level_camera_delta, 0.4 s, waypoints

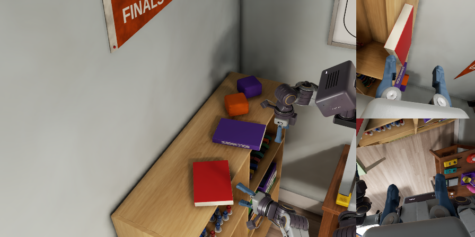R 297 992 1078, 0 100 0, 51 0 86, 72. L 121 1111 891, -72 13 68, -9 -99 10, 72. Base. Camera 1189, -6 63 77, 100 10 0

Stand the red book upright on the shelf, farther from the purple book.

L486555511511501511500 B500500500
